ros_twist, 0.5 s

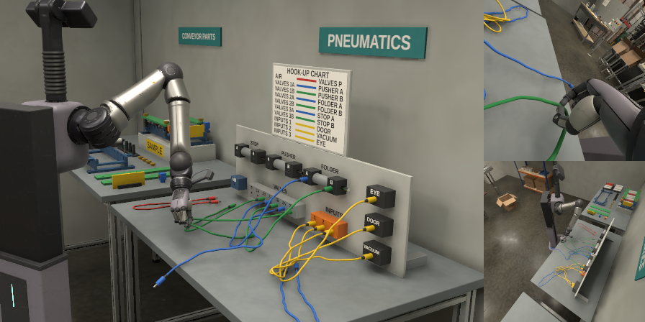R 124 -445 918, 10 -21 -97, -96 -29 -3, 0, tips 15 29 91, 16 43 93, 6 38 53, -8 37 47. Base. Camera -1159 -1369 1488, 84 49 -23, 50 -86 1

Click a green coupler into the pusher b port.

twist: {linear: {x: -0.019, y: -0.027, z: 0.131}, angular: {x: -0.20, y: -0.02, z: -0.28}}
gripper: {position: 0.000}
thumb: {thumb_x: 0.000, thumb_y: 0.000, thumb_z: 0.000}
index: {index_x: 0.000, index_y: 0.000, index_z: 0.000}
middle: {middle_x: 0.000, middle_y: 0.000, middle_z: 0.000}
ring: {ring_x: 0.000, ring_y: 0.000, ring_z: 0.000}
cmd_vel: {linear: {x: 0.000, y: 0.000}, angular: {z: 0.000}}
